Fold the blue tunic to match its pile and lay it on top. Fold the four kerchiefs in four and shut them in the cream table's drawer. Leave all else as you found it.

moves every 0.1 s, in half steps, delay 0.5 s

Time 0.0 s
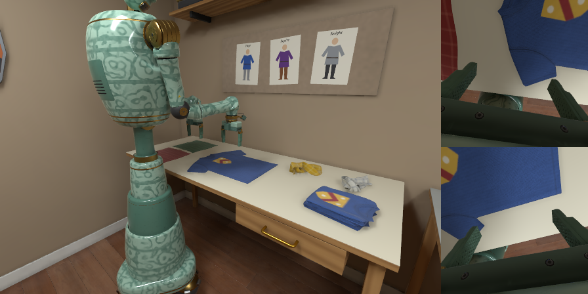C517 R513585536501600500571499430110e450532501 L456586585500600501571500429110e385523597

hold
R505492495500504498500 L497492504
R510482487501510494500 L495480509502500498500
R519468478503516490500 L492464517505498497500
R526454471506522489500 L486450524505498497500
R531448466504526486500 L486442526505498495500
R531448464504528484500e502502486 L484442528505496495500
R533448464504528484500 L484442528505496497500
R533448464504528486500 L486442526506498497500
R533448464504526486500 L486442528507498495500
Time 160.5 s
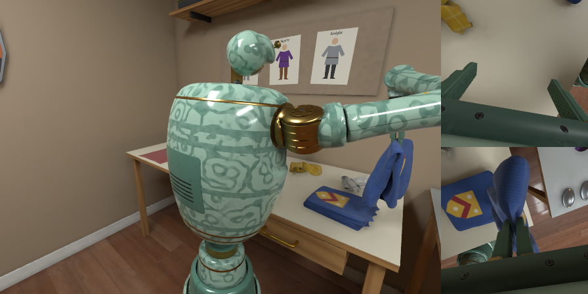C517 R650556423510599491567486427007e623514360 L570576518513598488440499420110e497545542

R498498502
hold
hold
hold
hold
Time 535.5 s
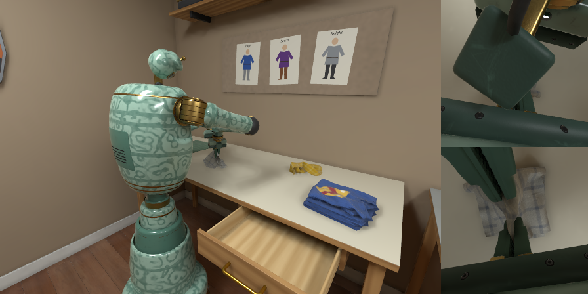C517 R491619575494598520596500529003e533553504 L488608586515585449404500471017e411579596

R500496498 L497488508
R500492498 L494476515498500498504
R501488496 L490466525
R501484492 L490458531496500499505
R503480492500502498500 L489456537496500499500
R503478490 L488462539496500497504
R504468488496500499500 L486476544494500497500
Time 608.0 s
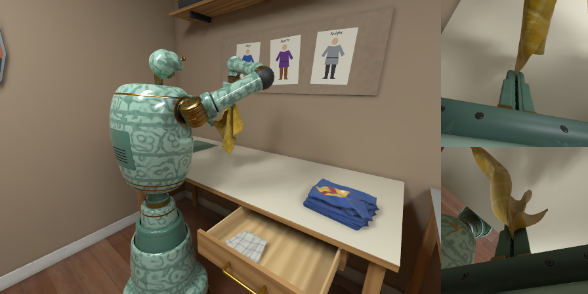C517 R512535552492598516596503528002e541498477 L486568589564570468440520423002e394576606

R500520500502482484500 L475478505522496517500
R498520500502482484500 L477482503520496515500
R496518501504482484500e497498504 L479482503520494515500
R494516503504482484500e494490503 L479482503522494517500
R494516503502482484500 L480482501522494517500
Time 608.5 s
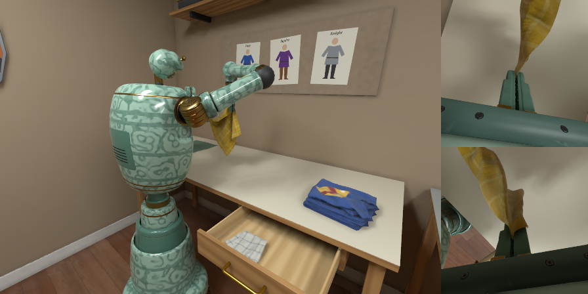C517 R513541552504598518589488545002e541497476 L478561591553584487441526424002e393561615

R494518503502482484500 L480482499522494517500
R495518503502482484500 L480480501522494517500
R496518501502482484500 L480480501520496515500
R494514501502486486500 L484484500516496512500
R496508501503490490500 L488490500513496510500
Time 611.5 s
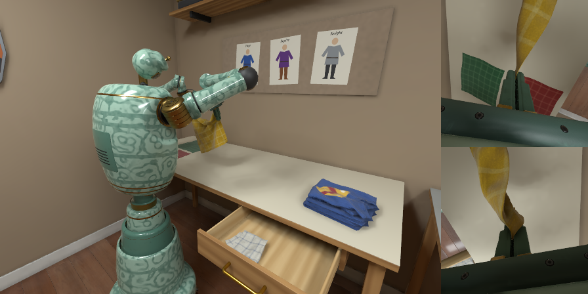C517 R489552548525593528562463569002e519498474 L445552587525593527438537431002e377523614

B455531499
B457530500
B460528500
B463526499
B467524499
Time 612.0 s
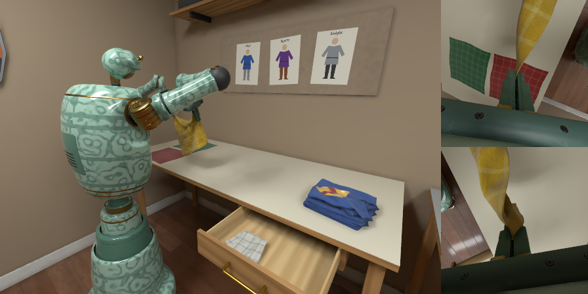C517 R460552540525593528562462569002e489498466 L416552580525593527438537431002e348523607

B472520500
B477516500
B483512500
B489507500
hold
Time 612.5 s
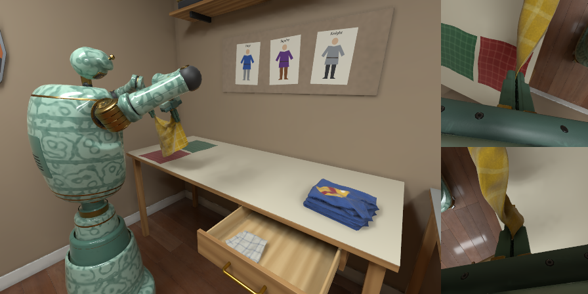C517 R436552534525593528562462569002e468498461 L392552574525593527438537431002e327523602

hold
hold
hold
hold
hold
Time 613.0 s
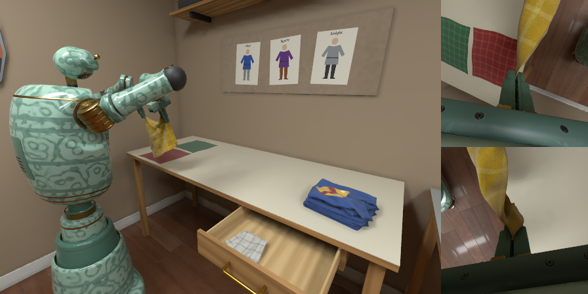C517 R424552531525593528562462569002e455498458 L380552571525593527438537431002e313523599

hold
hold
hold
hold
R512510488502504500500 L512510490
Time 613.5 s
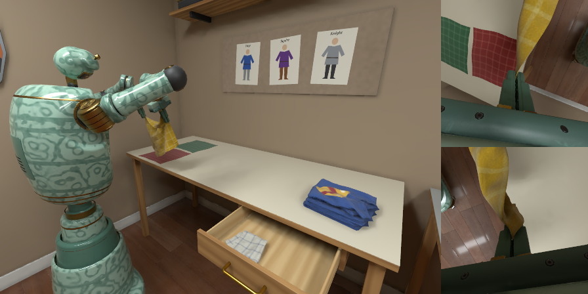C517 R425552531525593528562462569002e454498457 L381552571525593527438537431002e313523599

R528522476502508502500e511510465 L525522477
R546534462503512505500e512512445 L541534463
R557542452505516505500e512516429 L551542455
R560546448505520505500e511520425 L555548451
R560548448505520505500e508526426 L556548449500498498500
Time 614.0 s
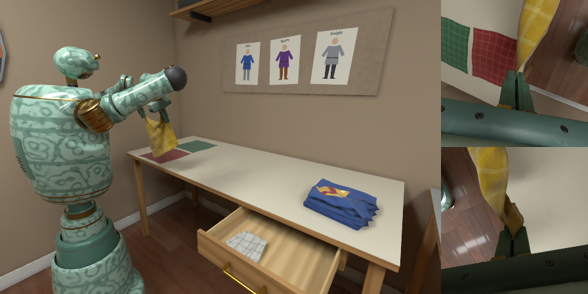C517 R426553531525593528563462568002e455499456 L382553571525593527438537431002e314524598

R560548450503518505500e508536428 L553550451
R558550450503518505500e503536434 L553552455
R551558455503518505500e500532445 L548558460502500500500
R544566462503516505500e498528455 L541566465
R537574469504512503500e500528468 L532574470
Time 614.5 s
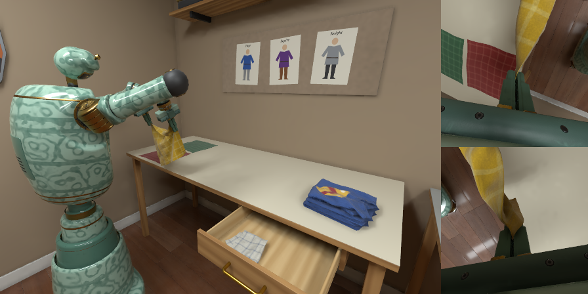C517 R441565519525593529574463556002e458504438 L395565559525593528438537430002e331531592

R530578472504510503500e499522480 L528580476
R528582474504510503500e499512492 L525584477
R528582476504510503500e502514502 L525586479
R527580478502510502500e505508507 L525584479
R524586475502510502500e507508521 L523588479
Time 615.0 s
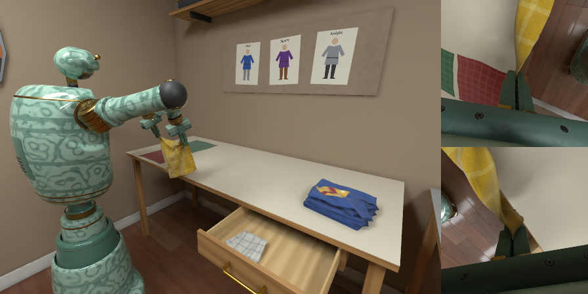C517 R454580508525593528583465544002e459512425 L407580549524593528438537430002e342540584

R526586475504512503500e507514519 L525588479
R527580478504510503500e509514525 L525584481
R521566479502508502500e509512525 L518568484
R514544486502506500500e507506523 L512546488
R505522493 L505526495
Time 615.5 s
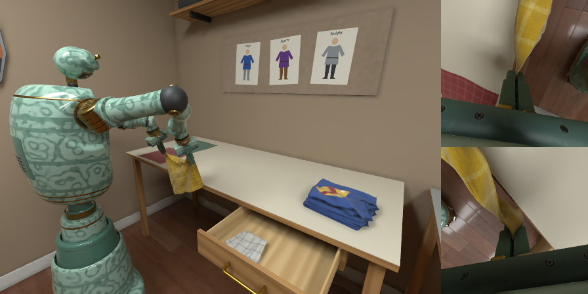C517 R462605501525593528588466534002e460516425 L415605542524593528439537430002e346562572

R502506498
hold
hold
R498498500
hold
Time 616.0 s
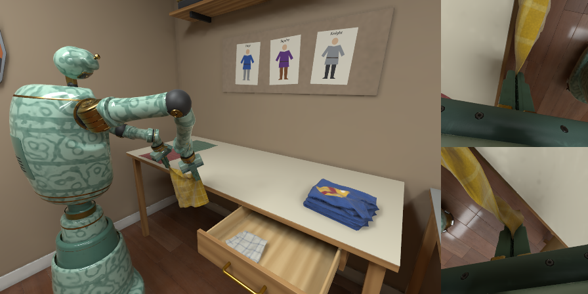C517 R467621497525593528590467527002e461519430 L420621539524593528439537430002e347571565

hold
R498498502
hold
R500498500
hold
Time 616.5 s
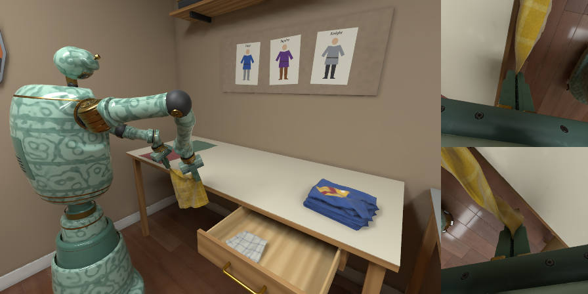C517 R468621497525593528590467527002e461519430 L420621539525593528439537430002e347571565

hold
hold
hold
hold
hold
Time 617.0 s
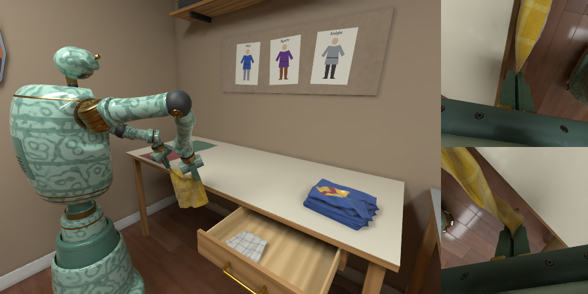C517 R468621497525593528590467527002e461519431 L420621539525593528439537430002e347571565

hold
hold
hold
R498498500501506504500
R498498500503512508500
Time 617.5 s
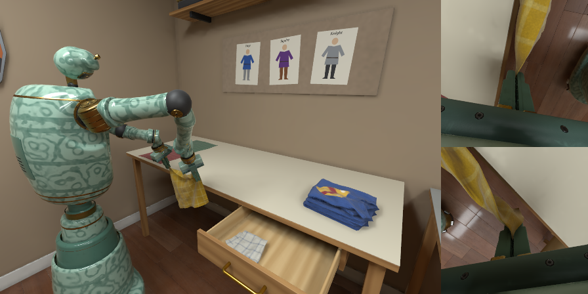C517 R468621497525593528590467527002e461519430 L420621539525593528439537430002e347571565

R498498500504520513500
R498500500506524517500
R500500500506526517500
R500500498506528517500
R498498500506528517500
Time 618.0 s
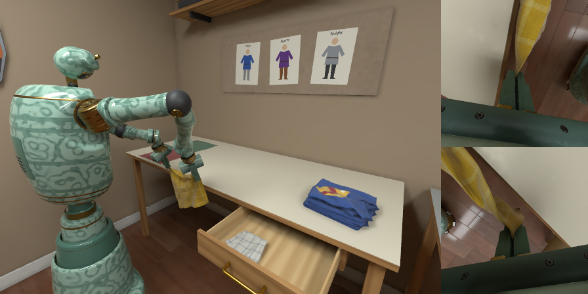C517 R467621497523593528593470523002e461519430 L420621539525593528439537430002e347571565

R498498500506526517500
R498498500506526517500
R498498500506526517500
R498498500506526517500
R498500500505526519500
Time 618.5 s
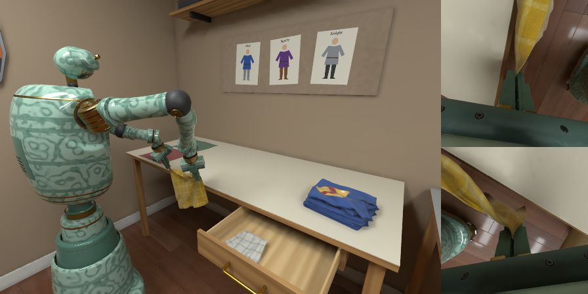C517 R467621497515595528599485498002e461518429 L420621539525593528439537430002e347571565

R500500500505526519500e499490506
R500498500506526517500
R500498502506526517500
R498498502506528517500
R498498500506528517500
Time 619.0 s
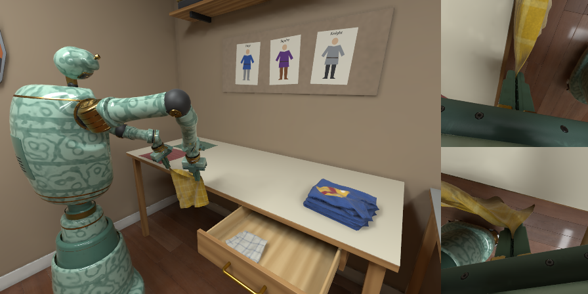C517 R467621497506595530596502473002e461518428 L420621539525593528439537430002e347571565

R500498500508526517500
R500498500508526517500
R500498500506526517500
R500498500501528518500
R498498500499528518500
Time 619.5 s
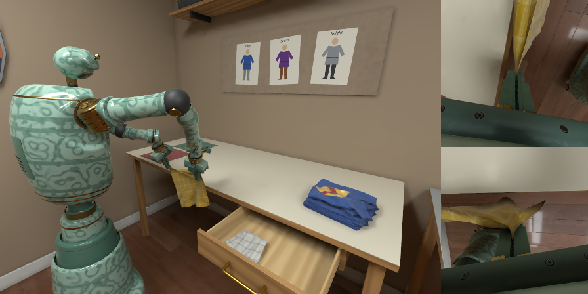C517 R467621497499594535584520450002e460518427 L420621539525593528439537430002e347570565

R498500500499526518500
R500500498497526518500
R500500498497526518500
R500498500497526518500
R500498498497528518500
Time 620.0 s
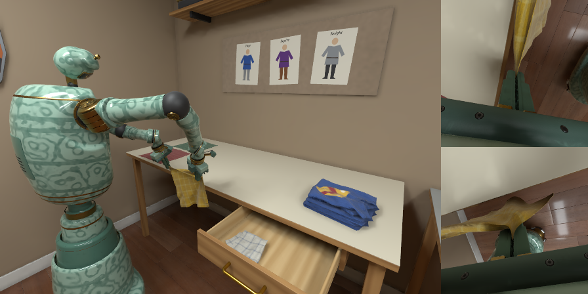C517 R467621498493592539566534433002e460520424 L420621539525593528439537430002e347570565

R500500498497528518500
R500500498498526516500
R500498498497528518500
R500498498497528518500
R500500498499528518500
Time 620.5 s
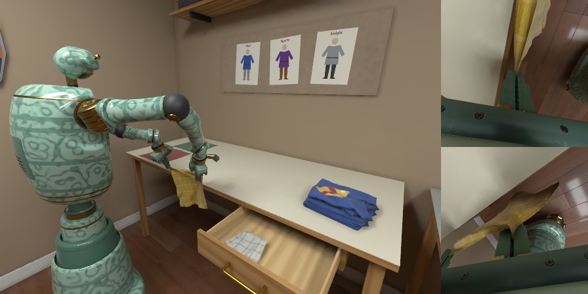C517 R467621498486591540538542418002e460521424 L420621538525593528439537430002e347570565

R500500498499528518500
R503498496497526518500
R503498496497526518500
R502500498497528518500
R502498498497528518500
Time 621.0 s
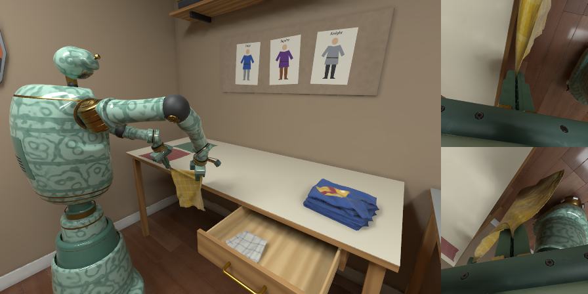C517 R466621498481588543508545411002e460523424 L420621538525593528439537430002e347570565

R504498499498528516500
R505498497497528518500
R505498497497528518500
R505498497498524514500
R505500495499516508500 L495502505
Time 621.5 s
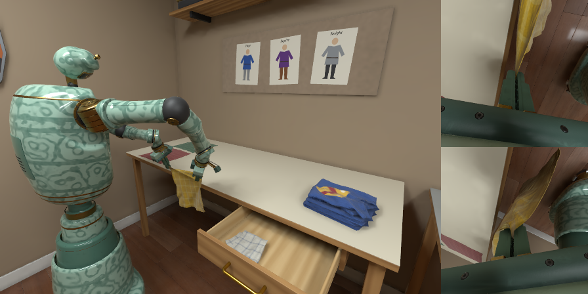C517 R466621498477586546481542411002e460524423 L420621538525593527439537430002e347570565

R505500495499510504500
hold
hold
hold
hold
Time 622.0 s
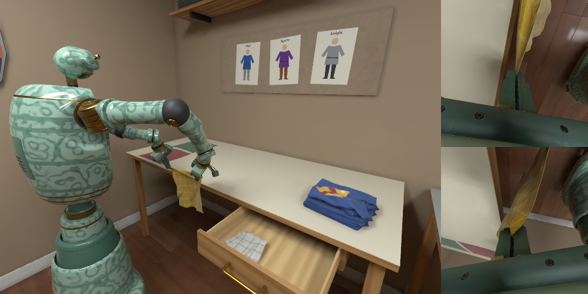C517 R466621498474583550456536418002e460525422 L420621538526593527439537430002e347570565

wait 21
R514506500498502498500 L509508509504498503500
R523512505 L521514511
R518508503498502498500 L515510508504498503500
R508502499498502498500
hold
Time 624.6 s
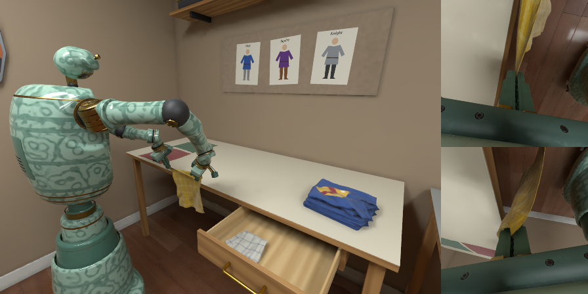C517 R466621498474582550453535419002e460525422 L420621538526593527439537430002e347571565

hold
hold
B501500500
B503500500
B506500500
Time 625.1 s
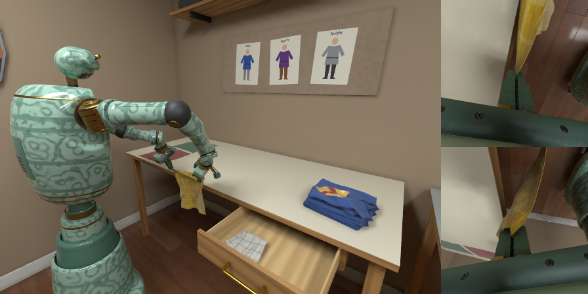C517 R469623500475583550453534419002e461526424 L424623539525593529439538430002e349570562

L497502506 B508500500
B510500500
B513500500
B515500500
B517500500
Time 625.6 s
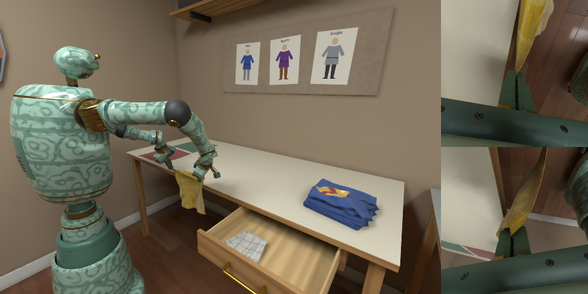C517 R469622500475583550453534419002e462526426 L424622539525593529439538431002e350570563

B519500500
B520500499
B522500499
B524500500
B525500500
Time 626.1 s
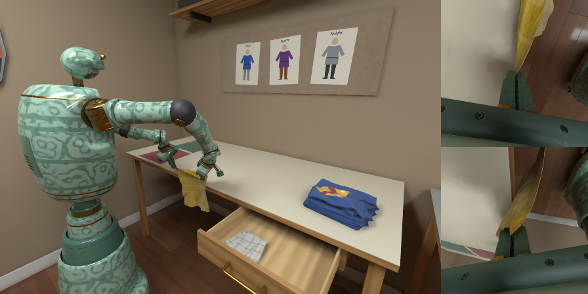C517 R474623505475583550453534419002e466526431 L429623545525593529439538431002e355570569

B526500500
B527500500
B527500500
B528500500
B528500500
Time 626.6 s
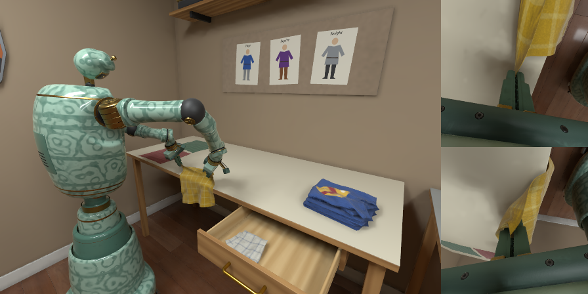C517 R481622513475583550453534419002e473526438 L436623552525593529439538431002e361570576

B529500499
B528500499
B528500500
B528500500
B526500500
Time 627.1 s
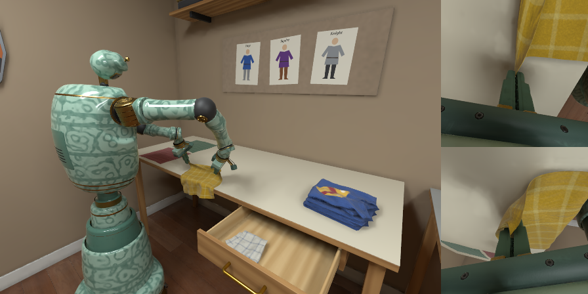C517 R492622526475583550453534419002e485526452 L447623565525593529439538431002e373570589

B525500500
B525500500
B524500499
B522500500
B519500500
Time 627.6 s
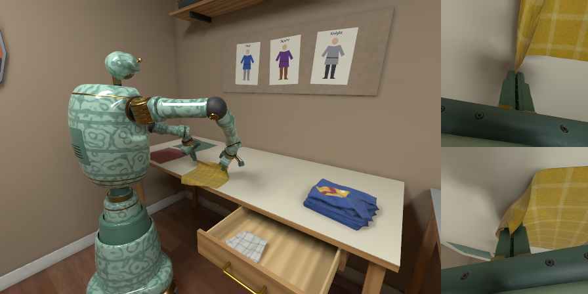C517 R502623537475583550453534419002e495526463 L457623576525593528439538431002e384570601

B518500500
B516500500
B514500500
B512500500
B510500500
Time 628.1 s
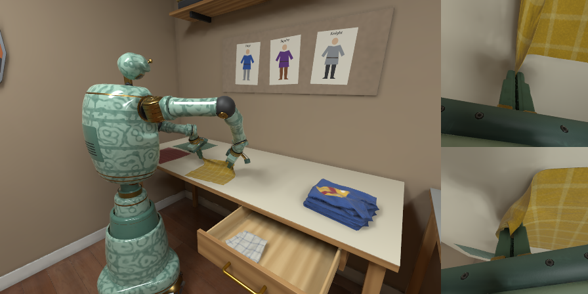C517 R510623546475583550453534419002e502526471 L465623585525593528438538431002e391570609

B507500500
B505500500
hold
hold
hold
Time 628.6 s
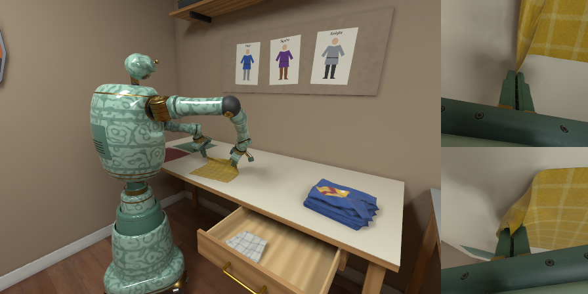C517 R515623552475583550453534419002e507526477 L471623591525593528438538431002e396570615

R500500500 L500500500494502501500
R502504502498500498500 L504504503488502502500
R504506503497500495500 L505508507481502503500
R504506503495500493500 L505510507477504505500
R503506505495500493500 L507508505475506505500
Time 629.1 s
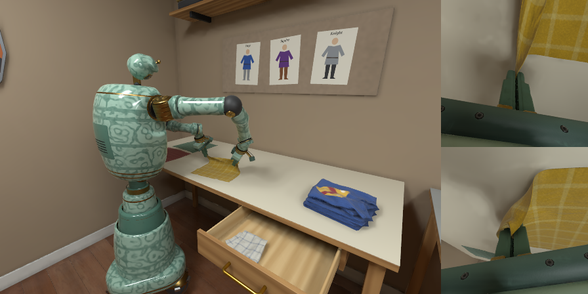C517 R517623554475583550453534419002e509526479 L472623593525593528439538431002e398570617

R503508505495498495500 L507510505473504504500
R503508505495498495500 L507510505473504506500
R503508505495500493500 L507508507473504506500
R503506505497500494500 L507506505473504504500
R503506505497500495500 L505506505473506504500
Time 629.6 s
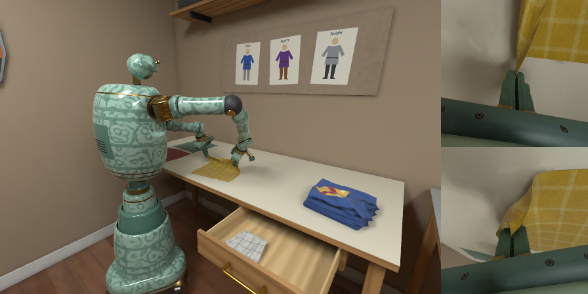C517 R517624555478585548454534418002e510525482 L474624594523597513435525428002e396571618

R503508505495500495500 L506506503473506504500
R503508506495500495500 L508506503473504504500
R503506506495500493500 L507506505473504504500
R503506505495500493500 L507506505473504504500
R503506505497500495500 L507506505473506504500
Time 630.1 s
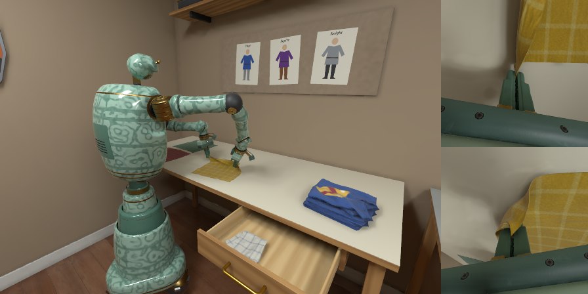C517 R518626556482588544456533416002e510524487 L476627595517598487431502427002e396571618

R503508505497500495500 L509506505475506505500
R501506504497500495500 L509502505481502505500
R502502502496500497500 L502502502487502504500
R500500500 L496502499494502501500
hold
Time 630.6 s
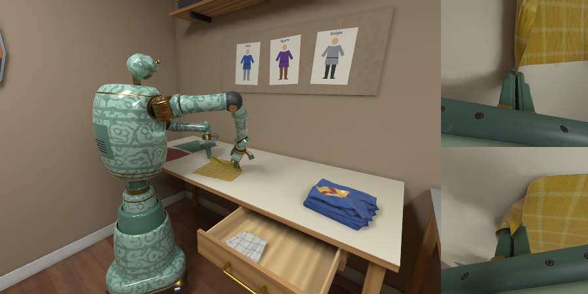C517 R519629558486591540458531415002e511522494 L478629596512591461428481433002e401569613

hold
hold
R500500500500500500510
R500500500500500500507
hold
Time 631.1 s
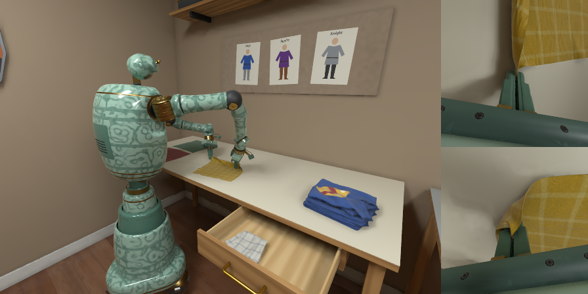C517 R520630559488592537458530414002e511522497 L480630597508585448427470439002e409561605

R498498500
R498498500500500500497
hold
R500500500500500500507
hold
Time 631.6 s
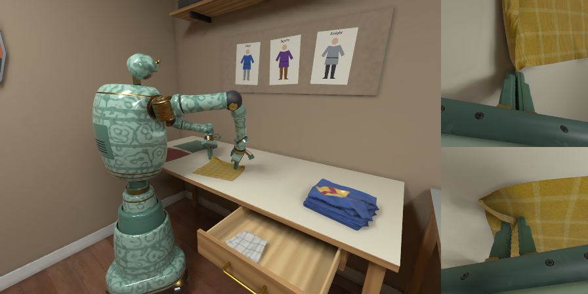C517 R520630559488592537459530414008e511522497 L480630597508585449427470439002e409561605

R498498498500500498506
hold
R498498500500500500506
hold
hold
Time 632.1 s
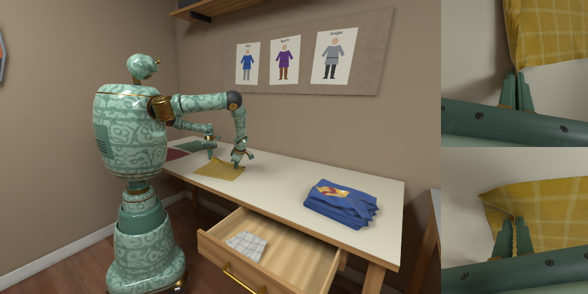C517 R520630559488592537458530414008e511522497 L480630597508585449427470439002e409561605

hold
R505500495494500499500
R512500488486498496500
R514498488484496496500e499488524
R512498488486498496500e497492518 Le510488489
R507500491490500497500e500494512
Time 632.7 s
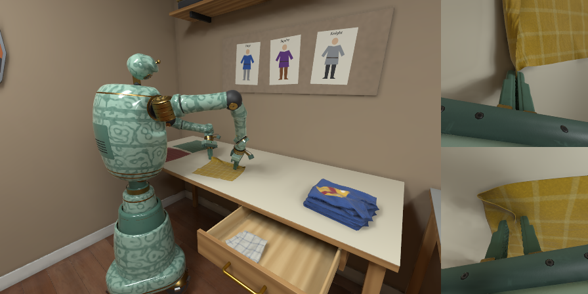C517 R520630559489592537459530414020e511521497 L480630597508585449427470439002e409561605

Re499498506
hold
L500498500498500500500
hold
hold
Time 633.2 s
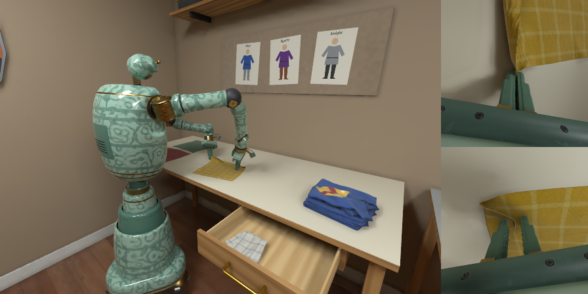C517 R523630556491596527461522411020e510519502 L480630597508585448427469439002e410560605

R500498500
R500498500500500500494
L498500500
R498500498500500500495
R499500496
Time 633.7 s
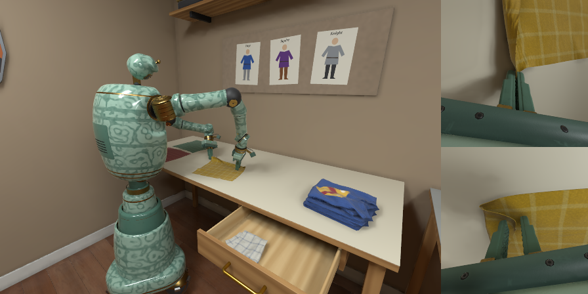C517 R523630556491596526461521410020e510519502 L480630597508585448427469439002e410560604

R501500496500500500495
hold
R501500496
hold
hold
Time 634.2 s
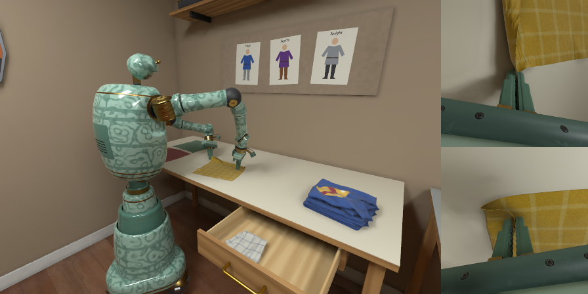C517 R523630556491596526461521410007e510519502 L480630597508585448427469439002e410560604

hold
hold
hold
hold
hold
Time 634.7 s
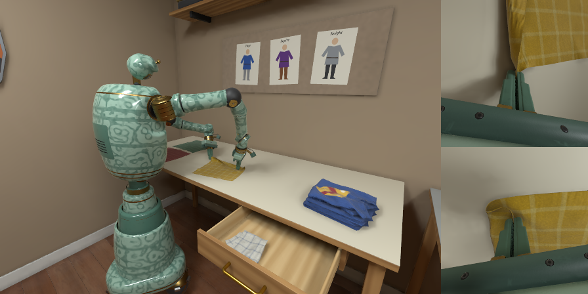C517 R523630555491596526461521410002e510519501 L480630597508585448427469439002e410560604

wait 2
R504494503500500498500 L502496500502498500500e492510511
R509484509501500494500 L504496503502494500500
R514474516501500492500e497480508 L503496505502492498500
R517468521499500490500e494476511 L503494505503490496500e472528530
R521468525502500486500e492478517 L504494503504488499500
R524478528502502484500e493482519 L505496507502488498500
R530486532503502482500 L507496509502488498500
R530496532504502482500 L507500509502486500500
R531502535507502481500e491496551 L509500509500486500500
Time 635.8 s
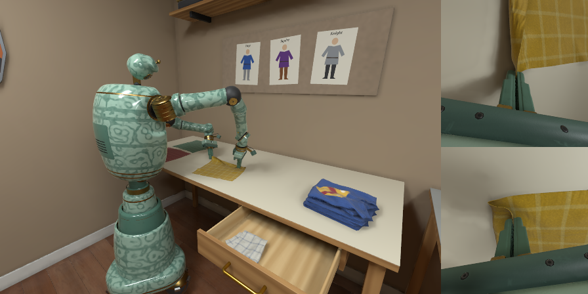C517 R525627557495596527461523411002e510516502 L481629598510586450429471436002e408562607

R532508533507502479500e491502551 L509500511500486500500
R526512528505502480500e493512537 L509502511500488500500
R519512523504502482500e499518520 L507502509500490500500e503496496
R517512521504500484500e503522508 L505504507500492500500e505492495
R518510519506500485500e503522505 L505502505500494500500e505494495
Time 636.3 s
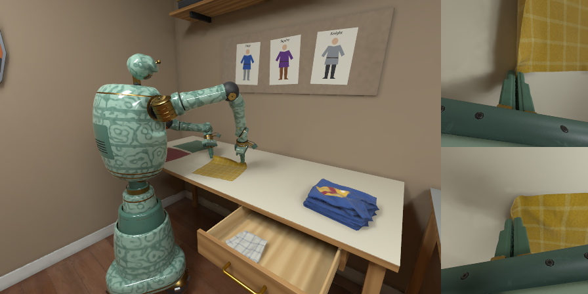C517 R533623566511595529464531412002e507512513 L483629600517587454438473426002e403567612

R516510514504502486500e504524501 L503504506500494500500e503500496
R512504512503500490500e503514496 L503502505e500498498
L500500500
hold
hold
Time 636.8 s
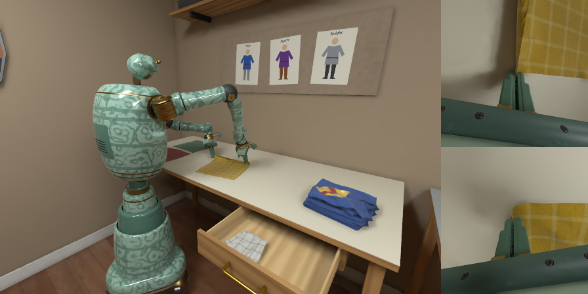C517 R539626572525591533469540414002e507515518 L485629602522587456445473421002e403566612

hold
hold
R504496503498498498512 L501500506502500500512
R507494507499496496500e500502502 L504502513502498498500
Re500502498 L508502515504498499500
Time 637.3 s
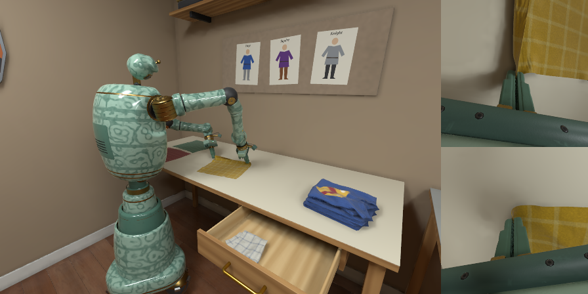C517 R541627575531588535472544415002e507519519 L485630603523587456447473420002e404566612

L508500515504498499500
L505498507504498499500
hold
hold
hold
